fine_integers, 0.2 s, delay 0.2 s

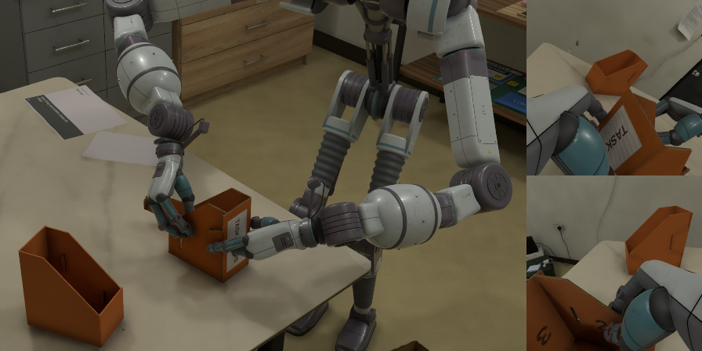R 778 -96 102, 3 59 -80, 99 -12 -5, 0, tips 22 48 153, 32 65 154, 8 66 154. L 753 5 106, -23 -88 -42, -97 21 9, 64, tips 22 -2 154, 22 -117 155, 9 -56 79. Base. Camera 1993 700 1153, -76 -38 -53, -49 87 6
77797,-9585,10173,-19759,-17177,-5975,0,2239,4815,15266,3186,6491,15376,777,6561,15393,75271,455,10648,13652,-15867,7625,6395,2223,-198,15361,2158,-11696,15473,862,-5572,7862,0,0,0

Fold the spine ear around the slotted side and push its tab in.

77864,-9389,9460,-19772,-17142,-5895,0,2258,8298,13662,2885,5088,14675,716,5135,14636,75224,393,10350,13577,-15901,7557,4889,2048,-862,15415,2245,-10626,15635,859,-5572,7879,3,1,0
